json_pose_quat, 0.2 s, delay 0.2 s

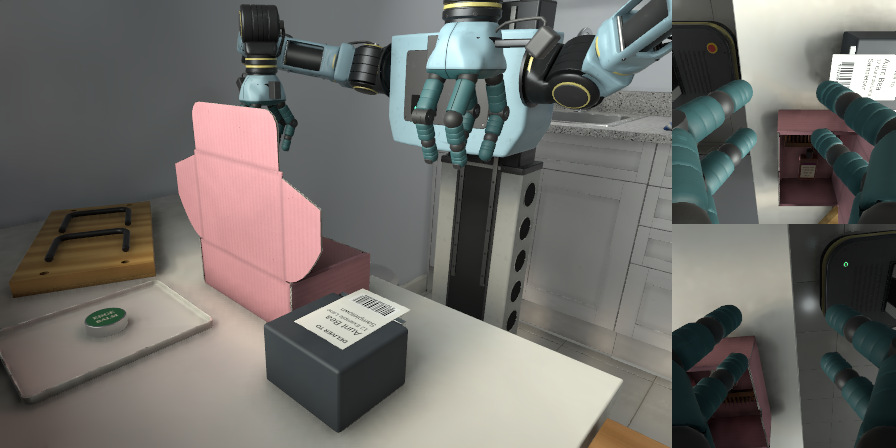R 394 -225 193, -1 0 -100, -100 9 1, 52, tips 19 -34 131, 19 34 131, -19 34 131, -19 -34 131. L 467 249 254, 0 0 -100, 100 -1 0, 39, tips 19 28 131, 19 -28 131, -19 -28 131, -19 28 131. Base. Camera 936 524 348, -66 -67 -33, -71 70 0
{"right": {"position": [0.394, -0.225, 0.193], "rotation": [0.003, 0.676, -0.737, -0.001], "gripper": 0.052, "thumb": [0.019, -0.034, 0.131], "index": [0.019, 0.034, 0.131], "middle": [-0.019, 0.034, 0.131], "ring": [-0.019, -0.034, 0.131]}, "left": {"position": [0.467, 0.249, 0.254], "rotation": [0.001, 0.709, 0.705, 0.000], "gripper": 0.039, "thumb": [0.019, 0.028, 0.131], "index": [0.019, -0.028, 0.131], "middle": [-0.019, -0.028, 0.131], "ring": [-0.019, 0.028, 0.131]}, "base": [0.000, 0.000, 0.000]}

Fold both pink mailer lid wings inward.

{"right": {"position": [0.394, -0.224, 0.174], "thumb": [0.019, -0.033, 0.131], "middle": [-0.019, 0.035, 0.131]}, "left": {"position": [0.468, 0.250, 0.235], "rotation": [0.002, 0.709, 0.705, 0.000], "gripper": 0.040}}
